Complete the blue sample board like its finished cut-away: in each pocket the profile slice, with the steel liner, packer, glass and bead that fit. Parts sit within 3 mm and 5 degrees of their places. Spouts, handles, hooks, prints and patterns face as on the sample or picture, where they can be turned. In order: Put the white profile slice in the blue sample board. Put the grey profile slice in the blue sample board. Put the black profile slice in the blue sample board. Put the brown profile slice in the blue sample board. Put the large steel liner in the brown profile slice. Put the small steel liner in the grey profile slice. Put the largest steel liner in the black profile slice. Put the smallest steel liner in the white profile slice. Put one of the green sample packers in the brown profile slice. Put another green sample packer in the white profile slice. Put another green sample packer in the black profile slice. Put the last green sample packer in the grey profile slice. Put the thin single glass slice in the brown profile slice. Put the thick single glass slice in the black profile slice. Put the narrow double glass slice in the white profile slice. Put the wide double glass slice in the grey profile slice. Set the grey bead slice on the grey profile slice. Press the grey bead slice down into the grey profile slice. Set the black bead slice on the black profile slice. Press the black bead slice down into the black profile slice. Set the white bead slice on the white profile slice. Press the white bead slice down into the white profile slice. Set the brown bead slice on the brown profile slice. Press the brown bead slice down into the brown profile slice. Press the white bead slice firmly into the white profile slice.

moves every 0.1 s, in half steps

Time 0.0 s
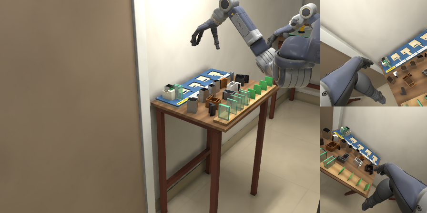C528 R653655689500600500423500563096t515488623i521606624m504606625r487607622l472604602e720658644 L552632645500600500577500437096t515512623i521394624m504394625r487393622l472396602e611635591

R500498497 L500498497
B501498500
B504491500
B509482499
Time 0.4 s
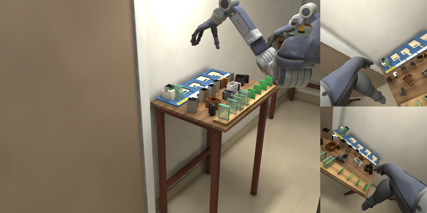C528 R654654691500600500423500563096t515488623i521606624m504606625r487607622l472604602e720658646 L553632646500600500577500437096t515512623i521394624m504394625r487393622l472396602e612635592

R503502503 B514473499
L504502507 B518465499
B521458499
B524452499
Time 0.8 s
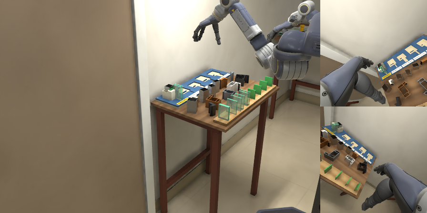C528 R658655710500600500423500564096t515488623i521606624m504606625r487607622l472604602e724658661 L557632665500600500577500436096t515512623i521394624m504394625r487393622l472396602e615635608

B527448498
B528445498
B529443498
B529442499
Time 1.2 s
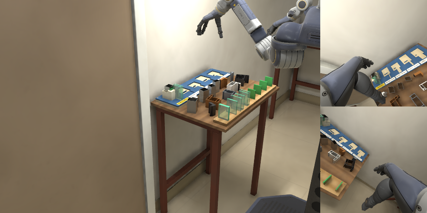C528 R665655736500600500423500564096t515488623i521606624m504606625r487607622l472604602e730658687 L564632693500600500577500436096t515512623i521394624m504394625r487393622l472396602e621635634

B529443499
B527446498
B525449498
B523454499
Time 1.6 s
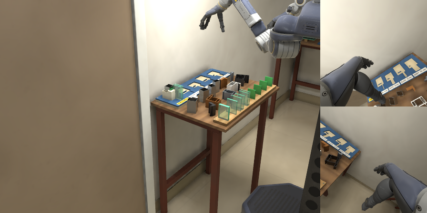C528 R672655762500600500423500564096t515488623i521606624m504606625r487607622l472604602e737658713 L570632719500600499577500436096t515512623i521394624m504394625r487393622l472396602e628635661

B520461499
B516468499
B512476499
B508485500
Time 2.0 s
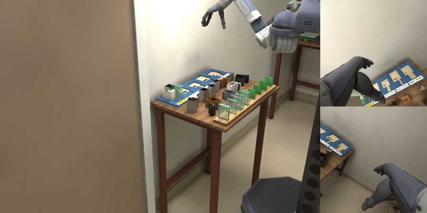C528 R676655776500600500424500564096t515488623i521606624m504606625r487607622l472604602e741658729 L574632733500600499576500435096t515512623i521394624m504394625r487393622l472396602e632635677

B504494500
hold
hold
hold
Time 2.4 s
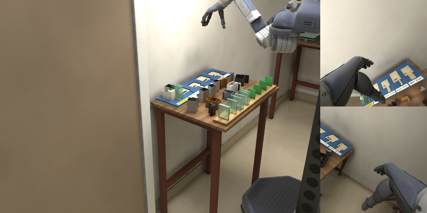C528 R675654776500600500424500564096t515488623i521606624m504606625r487607622l472604602e741658730 L573632733500600500576500435096t515512623i521394624m504394625r487393622l472396602e632635678

hold
hold
hold
hold
